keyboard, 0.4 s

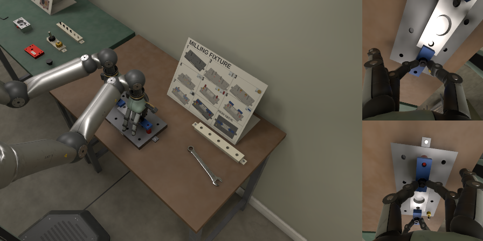R -172 1068 799, -1 100 0, -54 0 -84, 14, tips 0 -17 145, 23 81 143, 0 14 146, -23 86 142. L -287 1067 912, 0 100 0, -34 0 -94, 15, tips 0 18 145, 23 -90 139, 0 -15 146, -23 -86 142. Base. Camera 1158, 0 81 59, 100 0 0

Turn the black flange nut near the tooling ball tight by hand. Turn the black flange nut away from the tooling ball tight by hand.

R> w1 e13 z2 thumb 0 -5 2 index 0 2 -1 middle 0 8 2 ring 0 1 0 L> s1 e13 z2 thumb 0 7 2 middle 0 -7 2 ring 0 4 4
